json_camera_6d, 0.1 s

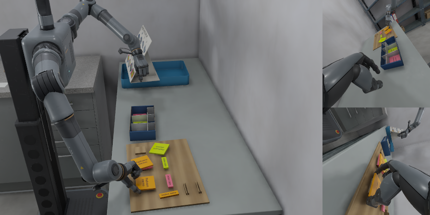R -93 303 1298, 58 67 46, -5 -54 84, 47, tips 16 4 123, 28 90 125, 6 44 69, -13 40 60. L -119 -171 1880, 7 91 41, -46 -33 82, 10, tips 17 -28 124, 25 -65 125, 6 -44 75, -13 -40 67. Base. Camera 909, -3 -88 -47
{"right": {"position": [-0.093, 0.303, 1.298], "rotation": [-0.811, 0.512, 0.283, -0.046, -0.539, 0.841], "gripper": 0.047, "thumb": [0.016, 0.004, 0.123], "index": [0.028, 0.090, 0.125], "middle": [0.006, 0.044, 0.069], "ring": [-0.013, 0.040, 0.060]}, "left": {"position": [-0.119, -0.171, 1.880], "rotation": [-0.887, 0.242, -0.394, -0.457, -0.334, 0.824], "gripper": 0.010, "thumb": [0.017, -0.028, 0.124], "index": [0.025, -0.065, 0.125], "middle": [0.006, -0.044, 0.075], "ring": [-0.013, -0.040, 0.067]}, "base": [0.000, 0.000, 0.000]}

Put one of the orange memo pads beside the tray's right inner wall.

{"right": {"position": [-0.093, 0.291, 1.291], "rotation": [-0.811, 0.512, 0.284, -0.046, -0.539, 0.841], "gripper": 0.032, "thumb": [0.018, 0.017, 0.123], "index": [0.027, 0.077, 0.125], "middle": [0.006, 0.044, 0.066], "ring": [-0.013, 0.041, 0.058]}, "left": {"position": [-0.119, -0.171, 1.881], "rotation": [-0.887, 0.242, -0.394, -0.457, -0.333, 0.824], "gripper": 0.010, "thumb": [0.017, -0.028, 0.124], "index": [0.025, -0.064, 0.125], "middle": [0.006, -0.044, 0.076], "ring": [-0.013, -0.041, 0.067]}, "base": [0.000, 0.000, 0.000]}
